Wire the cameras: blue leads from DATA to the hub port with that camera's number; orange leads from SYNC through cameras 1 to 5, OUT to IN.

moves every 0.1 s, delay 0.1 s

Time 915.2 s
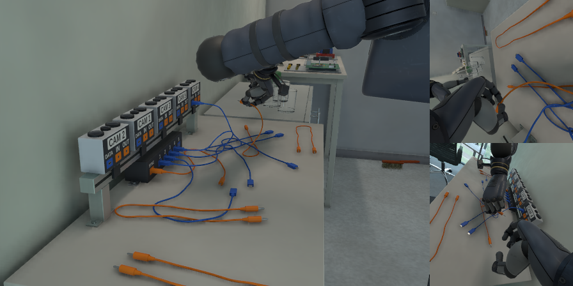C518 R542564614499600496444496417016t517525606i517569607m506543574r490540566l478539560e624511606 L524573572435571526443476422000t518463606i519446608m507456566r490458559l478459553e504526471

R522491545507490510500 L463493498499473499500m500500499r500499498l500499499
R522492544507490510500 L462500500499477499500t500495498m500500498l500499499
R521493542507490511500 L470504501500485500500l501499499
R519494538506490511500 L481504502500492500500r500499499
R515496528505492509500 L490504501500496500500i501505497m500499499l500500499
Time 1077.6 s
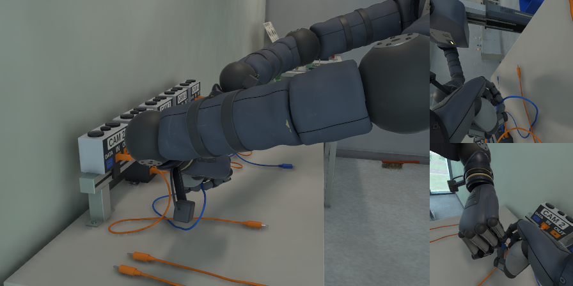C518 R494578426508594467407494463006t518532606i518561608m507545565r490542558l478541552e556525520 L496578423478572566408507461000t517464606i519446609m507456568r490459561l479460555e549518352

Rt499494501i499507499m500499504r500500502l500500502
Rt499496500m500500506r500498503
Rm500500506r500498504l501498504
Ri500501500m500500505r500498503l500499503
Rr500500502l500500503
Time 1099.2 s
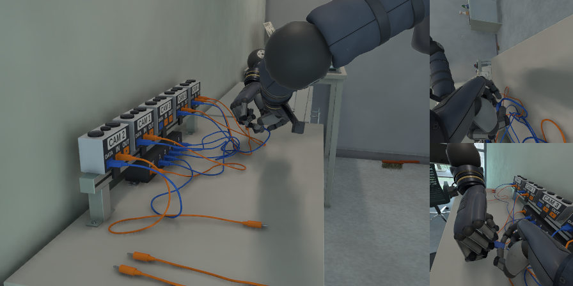C518 R531578519528588462425495434004t519533606i518560608m507544566r490543558l478540553e604516585 L534578516451571551424495435008t518470606i518436608m506457574r490460566l478461559e532517401

Lt500499500i500501499
L500500501t500497499i500504498m500500498r500500498l501500499
Lt500499500i500501500m500499500r500500499l501500500
Lt500498499i500502499m500500499r500500499l500500499
Lt500496499i500504499m500500497r500500497l500500498
Lt500501500i500500501m500500501r500500501l500500501
Lt500499500i500502500m500500501r500500501l500500501
Lt500500501i500500501m500500503r500500502l500500502
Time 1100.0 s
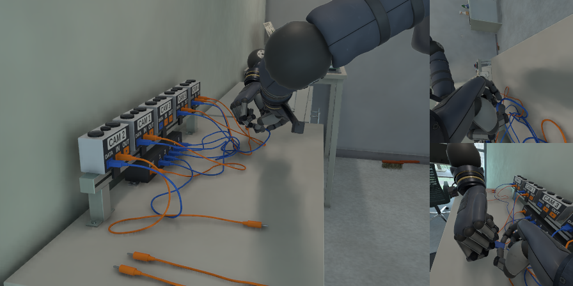C518 R531578519528588462425495434004t519533606i518560608m507544566r490543558l478540553e604516585 L534578516451571551424495435003t518466606i518440607m506457574r490460566l478461559e532517402

Lt500499500i500502499m500500501l501500500
L499500502t500501501i500500501
Lt500499499i500502499m500500499r500500499l500500499
Lt500498501i500503501m500499500r500500501l500500501
L500500500t500496500i501505500r500500501l500500501
Li501505501m500500501
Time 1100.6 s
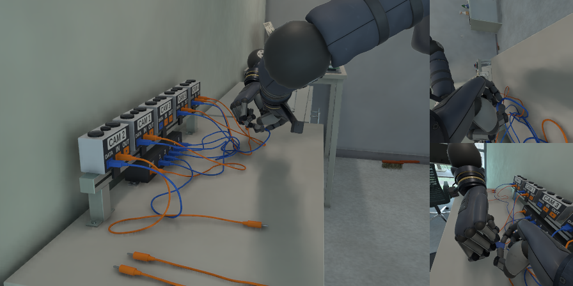C518 R531578519528588462425495434004t519533606i518560608m507544566r490543558l478540553e604516585 L533578516451571551424495435000t518464606i518443608m506456574r490460566l479461560e531517402

Lt500497500i501505499
Lt500501500i500501499r500500499
Lt500498498i500504497m500500498r500500498l500500498
Lt501496497i501506497m500500497r500500497l501500497
Lt500495498m500500497r500500497
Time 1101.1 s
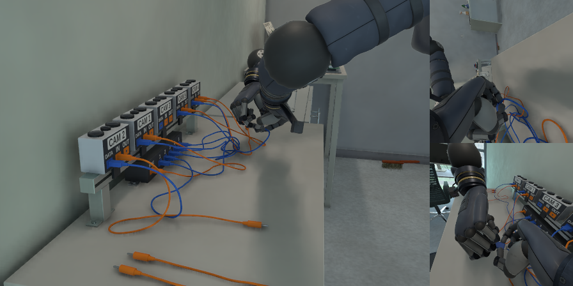C518 R531578519528588461425495434004t519533606i518560608m507544566r490543558l478540553e604516585 L533578516451571551424495435000t518463606i519446608m506457573r490460565l479461558e531517402

Lm500500497r500500497l501499497
Lm500500497r500500497
Lm500500497r500500497l500500498
Lm500500497r500500497l500500498
Rt500501500i500498500
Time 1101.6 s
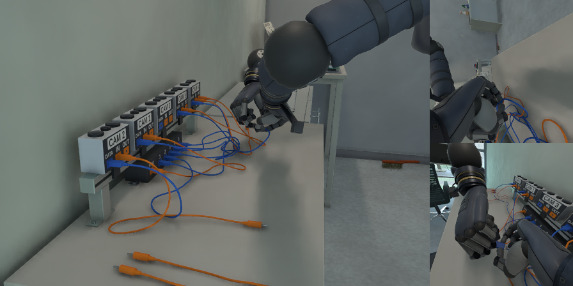C518 R531578519528588462425495434004t519533606i518560608m507544566r490543558l478540553e604516585 L533578516451571551424495435000t517463606i519447608m506456568r490460560l479460554e531517402

Rt499500500i500499500 Lm500500497r500499497l500499498
Rt500498500i500502500
Rt500497501i500503500 Lm500500497l500499498
Rt500496500i499504499 Lm500499498r499499499
Rt499493500i499507499m500500502r500500502l500500502
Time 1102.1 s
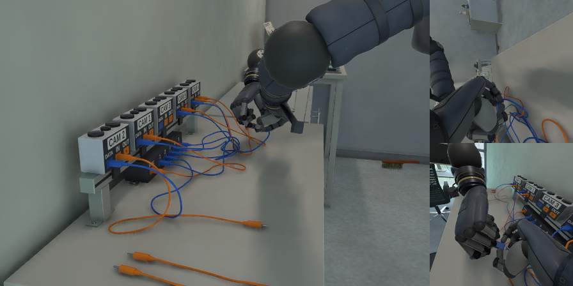C518 R531578519528588462425495434009t519530607i518563608m507544566r490543558l478540553e604516585 L533578516451571551424495435000t517463606i519447608m507456564r490459557l478459551e531517402

Rt499495500m500499505r500500503
Rm500500506r500498505 Lm500499499r500499499l500499499
Rm499500505r500498504l500500502
Rr500498503
Rm500500502r500500502l500500502
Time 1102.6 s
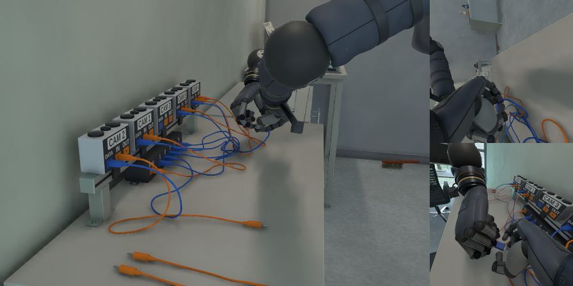C518 R531578519528588462425495434016t518525607i517569607m506544573r490540564l478540556e604516585 L533578516451571551424495435000t517463606i519447608m506455562r490458556l478458550e531517402

Rr500500502
R499496503501499501500l500500502
R498488510502497501500
R498482521503493503500l501499502
R501480533505490504500
R503482542506488505500 L498499497500498500500
